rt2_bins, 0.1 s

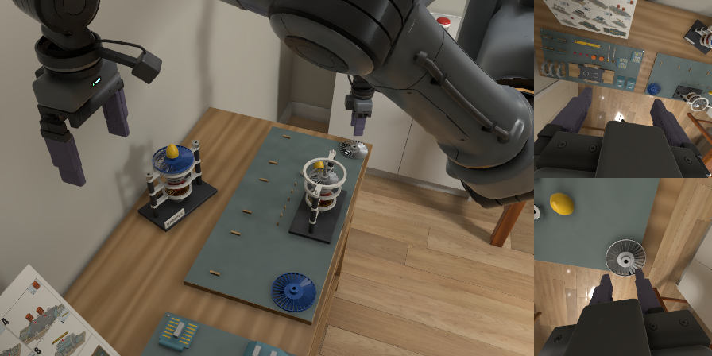R 293 -494 117, -2 -3 -100, 36 -93 2, 38. L 540 374 625, 0 0 -100, 0 -100 0, 94. Base. Camera 180 779 1042, 22 -70 -68, -95 -32 3

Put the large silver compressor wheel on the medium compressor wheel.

0 128 126 124 130 128 121 153 128 128 128 128 128 128 0 128 128 128
